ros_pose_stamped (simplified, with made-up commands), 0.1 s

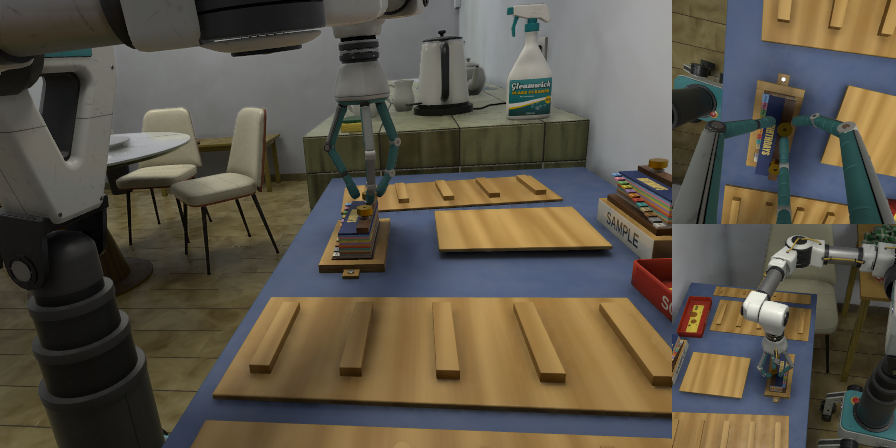R 446 196 878, 0 0 -100, 98 -20 0, 30, tips 0 -22 199, 19 10 199, -18 11 199. Camera 606 -539 1084, -27 91 -32, 96 26 -8
pose: {position: {x: 0.4455, y: 0.1964, z: 0.8782}, orientation: {x: -0.775, y: -0.632, z: -0.002, w: 0.001}}
gripper: {position: 0.0300}
thumb: {thumb_x: 0.0000, thumb_y: -0.0215, thumb_z: 0.1989}
index: {index_x: 0.0186, index_y: 0.0105, index_z: 0.1990}
middle: {middle_x: -0.0184, middle_y: 0.0108, middle_z: 0.1992}

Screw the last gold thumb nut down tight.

pose: {position: {x: 0.4461, y: 0.1963, z: 0.8783}, orientation: {x: -0.534, y: -0.845, z: -0.001, w: 0.002}}
gripper: {position: 0.0297}
thumb: {thumb_x: 0.0000, thumb_y: -0.0212, thumb_z: 0.1988}
index: {index_x: 0.0183, index_y: 0.0103, index_z: 0.1989}
middle: {middle_x: -0.0179, middle_y: 0.0104, middle_z: 0.1992}
